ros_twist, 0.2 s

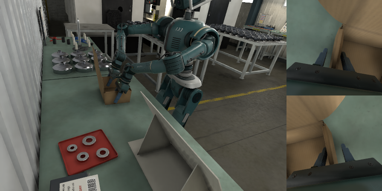R 506 -139 884, 43 -3 -90, -8 -100 0, 44. L 522 85 885, 43 -3 -90, -8 -100 0, 44. Base. Camera 810 992 1454, -41 -77 -49, -90 42 9

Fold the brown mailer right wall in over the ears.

right_twist: {linear: {x: 0.005, y: -0.002, z: -0.001}, angular: {x: 0.00, y: 0.00, z: 0.00}}
right_gripper: {position: 0.044}
left_twist: {linear: {x: 0.005, y: 0.000, z: -0.001}, angular: {x: 0.00, y: 0.00, z: 0.00}}
left_gripper: {position: 0.044}
cmd_vel: {linear: {x: 0.000, y: 0.000}, angular: {z: 0.00}}
